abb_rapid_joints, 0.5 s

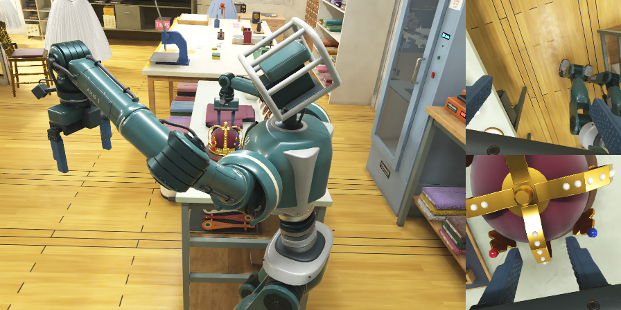R joints 78 62 -71 64 81 -95 -119, 507 -511 135, -1 0 -100, 87 50 -1, 50. L joints 4 128 20 87 130 -111 11, 328 433 458, 0 0 -100, 0 -100 0, 110. Torso joints 423. Base. Camera -283 924 870, 40 -78 -48, -87 -48 5
T_ROB_R: MoveAbsJ [77.6,62.1,-70.6,64.1,81.0,-95.4,-119.2], vmax, fine, tool0;
T_ROB_R: g_MoveTo 50.2;
T_ROB_L: MoveAbsJ [4.1,127.8,19.9,87.5,129.8,-111.2,10.9], vmax, fine, tool0;
T_ROB_L: g_MoveTo 110.0;
Set_torso [423.5];
Set_base [0.0,0.0,0.0];

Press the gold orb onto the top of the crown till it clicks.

T_ROB_R: MoveAbsJ [80.6,61.9,-69.6,64.0,80.5,-99.3,-119.3], vmax, fine, tool0;
Set_base [-0.2,-0.1,0.0];
